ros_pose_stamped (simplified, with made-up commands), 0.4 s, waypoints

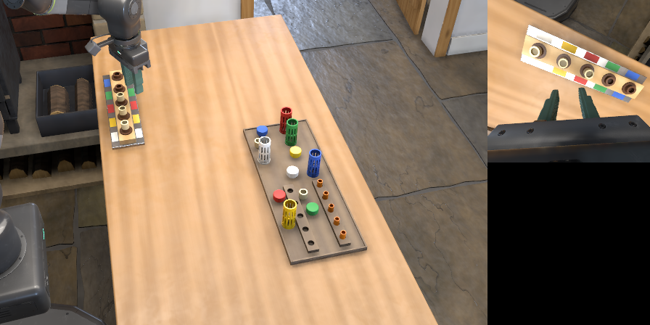R 443 346 97, 0 0 -100, -42 91 0, 33. Base. Camera 360 -895 1040, 20 68 -71, 96 -28 0
pose: {position: {x: 0.4430, y: 0.3458, z: 0.0972}, orientation: {x: -0.216, y: 0.976, z: 0.000, w: 0.002}}
gripper: {position: 0.0329}
base: {forward: 0.0000, left: 0.0000, turn_left: 0.000}

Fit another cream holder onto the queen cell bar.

pose: {position: {x: 0.5620, y: 0.2480, z: 0.0931}, orientation: {x: -0.290, y: 0.957, z: -0.003, w: 0.001}}
base: {forward: 0.0000, left: -0.0001, turn_left: 0.000}
